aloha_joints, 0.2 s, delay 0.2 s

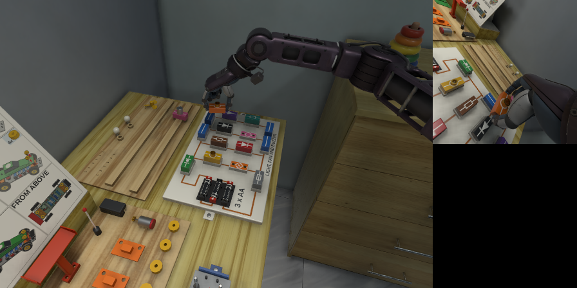R joints 79 72 -74 74 92 -59 -12, 542 -442 123, 0 0 -100, 98 20 0, 27, tips 12 12 104, 12 66 105, 5 38 52, -9 35 47, -18 35 43. Torso joints 567. Base. Camera 430 151 568, 13 -70 -70, -98 -20 2
[1.378, 1.263, -1.283, 1.296, 1.608, -1.022, -0.205, 0.34, 0.012, 0.012, 0.104, 0.012, 0.066, 0.105, 0.005, 0.038, 0.052, -0.009, 0.035, 0.047, -0.018, 0.035, 0.043, 0.567, 0.000, 0.000, 0.000]

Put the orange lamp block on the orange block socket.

[1.375, 1.260, -1.283, 1.283, 1.615, -1.020, -0.217, 0.15, 0.013, 0.025, 0.102, 0.014, 0.053, 0.103, 0.005, 0.038, 0.052, -0.009, 0.036, 0.047, -0.018, 0.035, 0.043, 0.567, -0.041, 0.092, -0.060]
